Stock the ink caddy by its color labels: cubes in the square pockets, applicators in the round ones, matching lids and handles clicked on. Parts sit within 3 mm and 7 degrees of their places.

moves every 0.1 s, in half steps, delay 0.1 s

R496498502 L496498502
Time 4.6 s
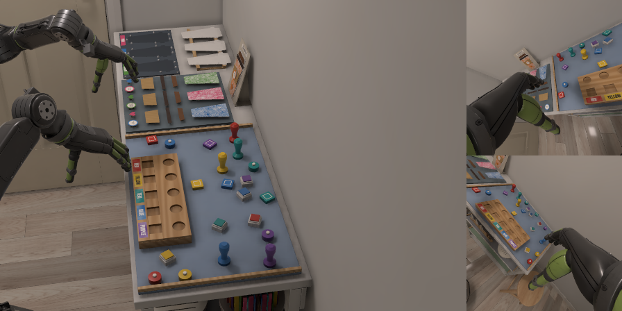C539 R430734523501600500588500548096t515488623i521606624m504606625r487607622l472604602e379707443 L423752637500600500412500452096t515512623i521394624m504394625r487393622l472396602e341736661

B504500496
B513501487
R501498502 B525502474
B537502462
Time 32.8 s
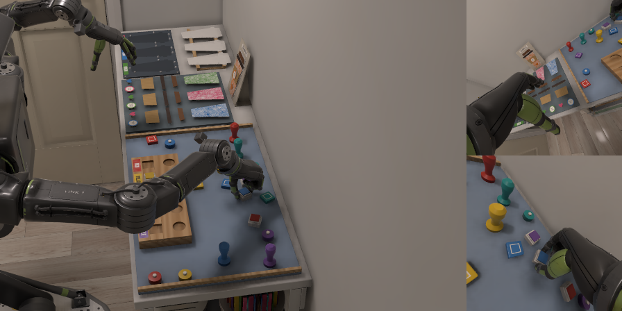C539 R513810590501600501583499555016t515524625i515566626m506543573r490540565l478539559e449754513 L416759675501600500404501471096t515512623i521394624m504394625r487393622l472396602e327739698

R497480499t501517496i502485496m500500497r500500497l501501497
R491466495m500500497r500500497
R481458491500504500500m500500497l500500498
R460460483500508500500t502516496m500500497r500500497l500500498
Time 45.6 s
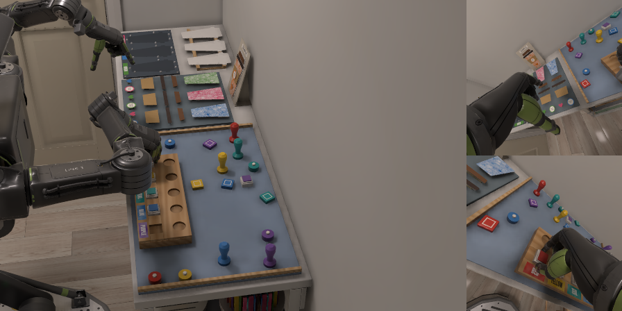C539 R445803617501600499599499514016t515525624i515567626m507545562r490542556l478542551e445751541 L416759675501600500404501471072t515512623i516395624m506456576r490460569l479462565e328740698

Rt501508498i501492498 L504498494500502500500t500489501i500511501m500500499r500500499l501499498
R499498498t500501500i500499500 L512496488502506499500
Rt500498500i500502500 L525498478504512498500t500486501i500513501l500500499
Rt500496500i500504500 L540502467505520498500t500488500i500513500
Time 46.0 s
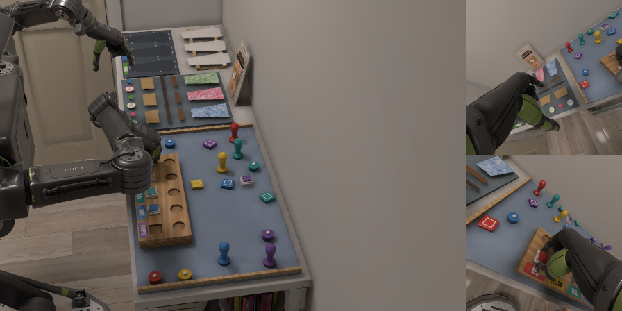C539 R445803617501600499599500514017t515524624i515567626m507545562r490542556l478542551e445751541 L417759674502600500404502473058t515504624i515404625m506456574r490460566l479461560e330740698

R500490496t500493500i500509500m500499503r500499502l500499501 L553506457507526497500t500487500i500513500
R502480490i500509500m500498507r500499504l501498505 L563510450507532497500t500487500i500512500
R508472474t501497500i500504500m500498507l500499503 L568512446507534495500t500499500i500501500
R514468452500502500500t501500500m500500506r500499506l501498503 L569514443508534494500t501488499i501513499m500500499r500500498l501500499
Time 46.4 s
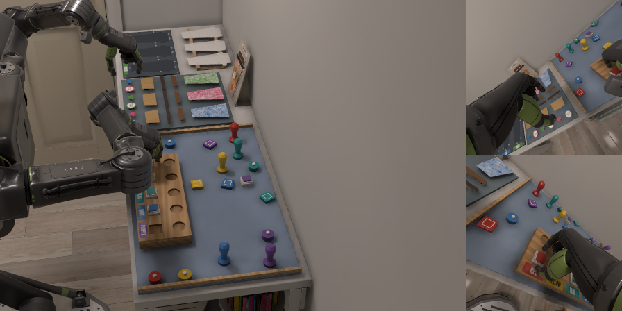C539 R445802616501600499599500514027t514518625i515575626m507544566r490541558l478541553e445750540 L429760666504600505400504492036t515489624i515419625m506456574r490460566l478461560e344742701

R519464428m500501505l501498503 L569514443508534494500t500498500i500504500m499500500r500499500l501500500
R522462412500502500500t500501500r500499505e519468419 L569514443508534494500t499497500m500500501r500500501
R523462403500502500500r500500502l500500502e512454407 L567516444508534494500t500492499i500508499m500500499r500500501l500500499
R522462401500504500500m500500501r500500501l500500501 L565516445508536494500t500499500i499499500m501500500l500501500
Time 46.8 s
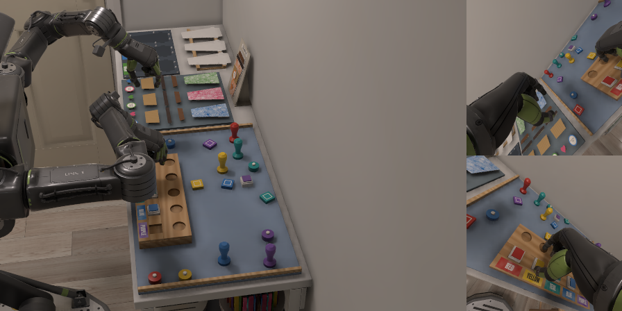C539 R449794602501600499599500513027t515518625i515576626m507544573r490540565l479538557e449744526 L445764654509599509402507519027t515483624i516426625m506456574r490460566l479461560e363745701

R517464401l500500501 L566516447508536494500l500501500
R515464400500502500500l500500501 L568516446508534494500m500500501l500500501
R514466398500502500500 L568518446508534494500
R512466399l500501501 L566520447508534494500
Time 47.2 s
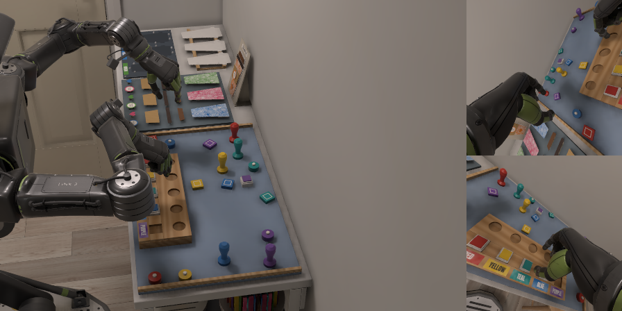C539 R454787580501600500599499511027t515518625i515576626m507544574r490540566l479538559e449738503 L460768643515598512411509545026t515481624i515425625m507456574r490460566l479462560e380750697

R508466398498502501500 L566520447507534495500
R505466397499504498500 L568520446506534493500
R502466396499504498500 L568522446508534492500e562510457
R501468397 L566524447508536494500e562506453
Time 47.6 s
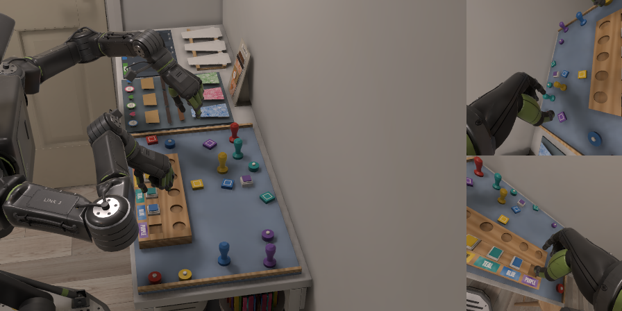C539 R456779558501600500600499509027t515518625i515576626m507544574r490540566l478539560e441735480 L476773631522597512426509567026t515482624i515425625m506456574r490460566l479461560e395754689

R499468398500502500500 L566524447508536494500
R494468398 L566526447508534494500
R493468398500504500500 L567530449508534494500
R488468398 L568532451508534492500
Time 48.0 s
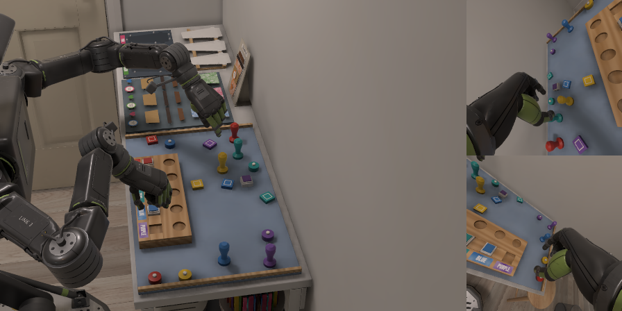C539 R456773535502600500600498507027t515518625i515576626m507544574r490540566l478539560e425735457 L492779620528595512447506584026t515482624i515425625m506456574r490460566l479461560e409755678

R486468399 L568538451508534492500
R484468400500502500500 L566546451508534494500
R482470399500504500500 L558554457507530495500
R478470400 L542560471505522496500
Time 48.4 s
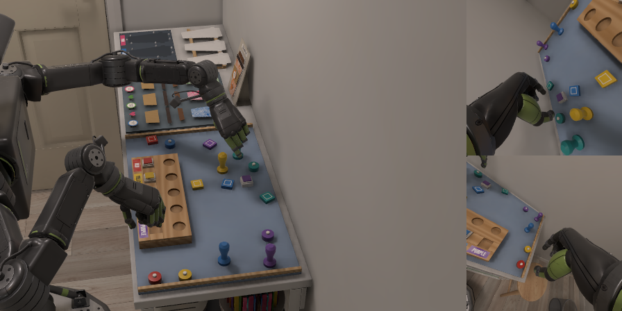C539 R454766513502600500600498505027t515518625i515576626m507544574r490540566l478539560e402738442 L508788608535593509470502596026t515482624i515425625m506456574r490460566l479461560e421758661

R476472410498502501500 L522554486503512497500
R477474423498502501500 L507538497501506497500
R482482438500502500500 L501522502
R486490458500502500500 L499510503
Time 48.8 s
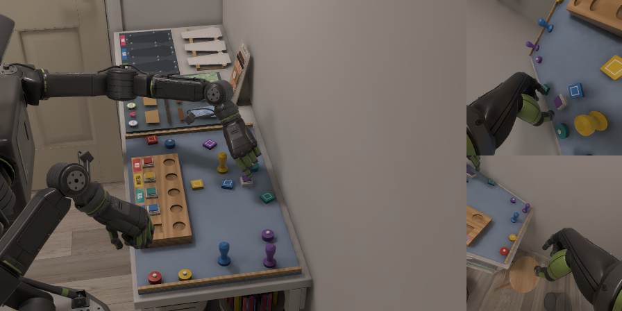C539 R449761492501600500600499503027t515518625i515576626m507544574r490540566l478539560e381743436 L514800603537593507482500598026t515482624i515425625m506456574r490460566l479461560e425761650

R491496475
hold
hold
L498498501
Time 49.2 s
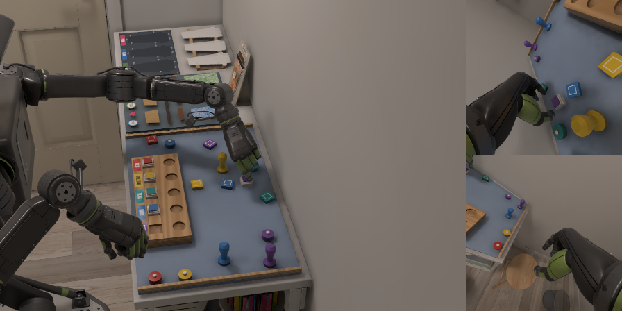C539 R448760485501600501600499503027t515518625i515576626m507544574r490540566l478539560e375745435 L514801603537592507482500598026t515482624i515425625m506456574r490460566l479461560e425762650

hold
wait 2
R496496502
R495496504 L497496503
R496496506
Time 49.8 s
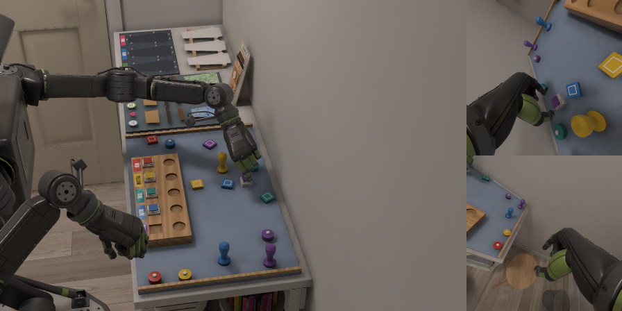C539 R448760486501600500600499503027t515518625i515576626m507544574r490540566l478539560e375745435 L514801603537592507482500598026t515482624i515425625m506456574r490460566l479461560e425762650

L497498503
hold
R498498501
hold
L494506501
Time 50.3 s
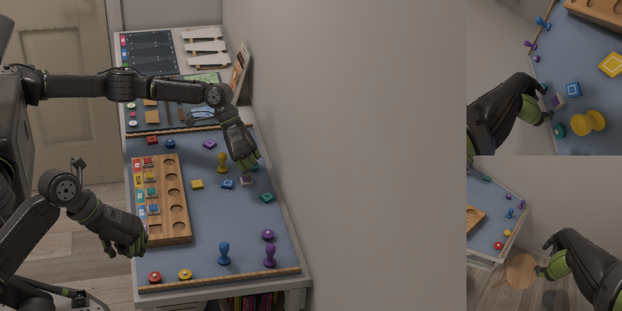C539 R448759486501600500600499503027t515518625i515576626m507544574r490540566l478539560e375744435 L514801604537592507482500598026t515482624i515425625m506456574r490460566l479461560e425762650

L492518501498502501500
L495530502
L496534502
L497528499
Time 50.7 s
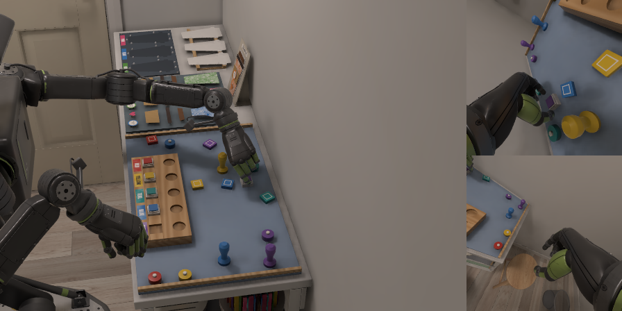C539 R448760486501600500600499503027t515518625i515576626m507544574r490540566l478539560e375744435 L513806604537593506483501598026t515482624i515425625m506456574r490460566l479461560e424765650

L498516501
L498506501
hold
hold
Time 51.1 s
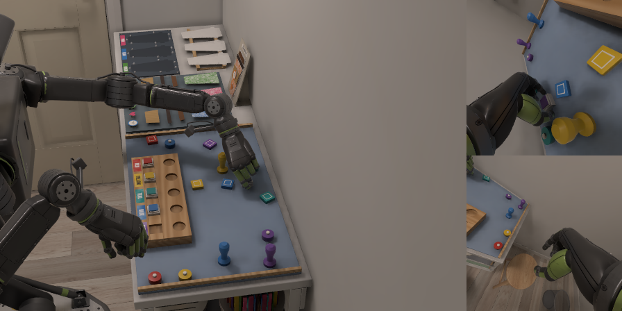C539 R448760486501600500600499503027t515518625i515576626m507544574r490540566l478539560e375744435 L513810603537593506483501598026t515482624i515425625m506456574r490460566l479461560e424767650

hold
Lt500488500i500510500
Lt500487500i500512500
Lt500487500i501512500
Lt500498499i501503499l500500499
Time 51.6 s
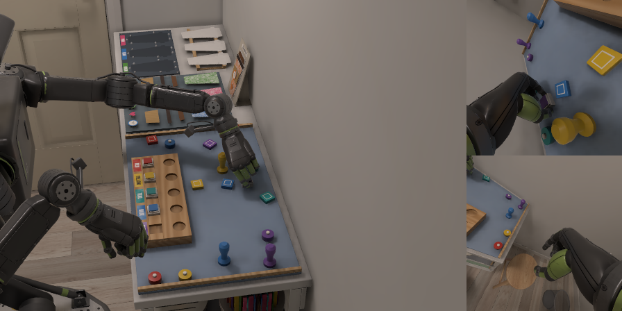C539 R448760486501600500600499503027t515518625i515576626m507544574r490540566l478539560e375744435 L513810603537593506483501598016t515475625i515431626m506456574r490460566l479461560e424767650

Lt501492497i502508497m500500497r500500497l500500498
L499500503t501487496i502513496l501500497
L498494501t501486496m500500497r500500497
L498480501t501486496i501514496m500500497r500500497l501499497
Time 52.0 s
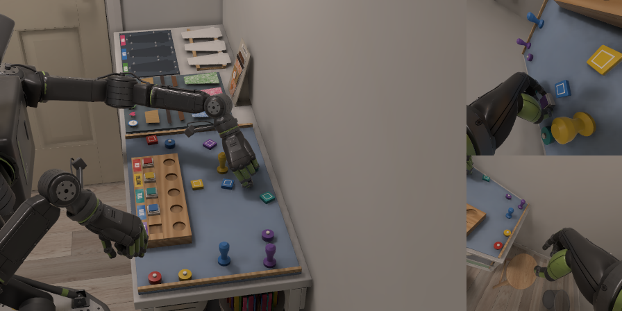C539 R448760486501600500600499503027t515518625i515576626m507544574r490540566l478539560e375744435 L513810604537593506483501598015t515474624i516432625m506456572r490460564l479461558e424767650

L493466499m500500497r500500497e500482511
L482458488m500500497r500500497l501500498e497480519
L464462472m500500497r500500497l500500498
L442474453
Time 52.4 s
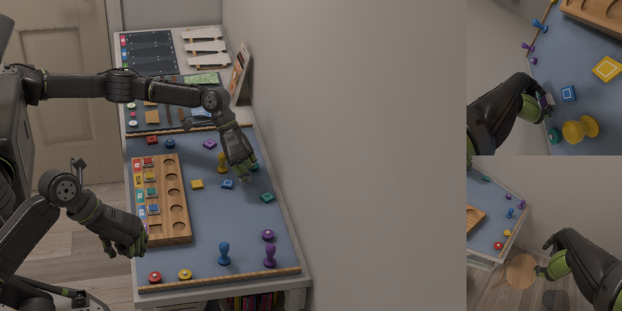C539 R448759486501600500600499503027t515518625i515576626m507544574r490540566l478539560e375744435 L511803601537593506483501598015t515474624i515432625m507456568r490460560l479460555e424764652

L425484439500502500500m500500497r500499497l500500498
L421488434
L421490434m500500497l500499498
L421490434e497500508
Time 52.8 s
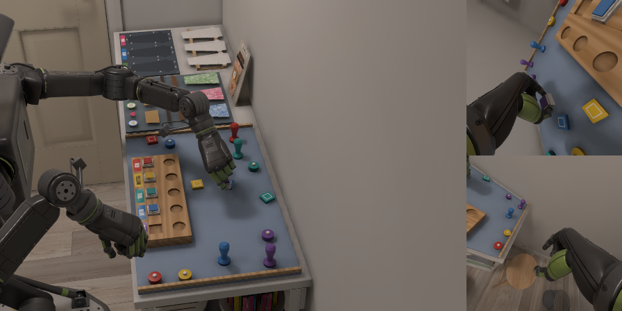C539 R447760486501600500600499503027t515518625i515576626m507544574r490540566l478539560e375744435 L495800588538592506483500599015t515474624i515432625m507456565r490459557l479460552e420765658

L422492436m500499498r499499499
L424490435498502501500
L423490433r500499499l500499499
L421492434
